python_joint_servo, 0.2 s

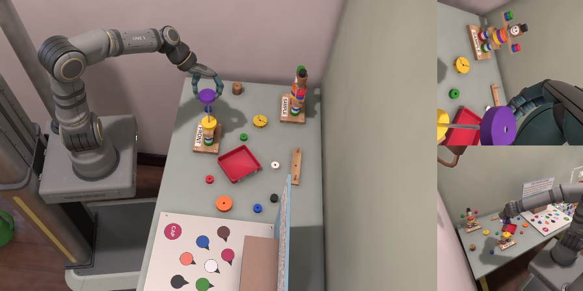R joints -96 -1 -59 118 -52 52 55, 427 135 1000, 2 -42 -91, 100 6 0, 47, tips 13 8 104, 18 68 105, 3 67 105. Torso joints 507. Base. Camera 399 -717 1961, 4 56 -83, 100 -8 -1
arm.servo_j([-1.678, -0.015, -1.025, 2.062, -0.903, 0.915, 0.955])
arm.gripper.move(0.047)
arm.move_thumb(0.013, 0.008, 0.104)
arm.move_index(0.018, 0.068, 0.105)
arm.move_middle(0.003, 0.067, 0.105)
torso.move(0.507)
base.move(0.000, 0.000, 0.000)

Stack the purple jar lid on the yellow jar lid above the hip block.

arm.servo_j([-1.671, 0.003, -1.030, 2.079, -0.901, 0.880, 0.972])
arm.gripper.move(0.032)
arm.move_thumb(0.014, 0.015, 0.105)
arm.move_index(0.018, 0.063, 0.105)
arm.move_middle(0.003, 0.064, 0.105)
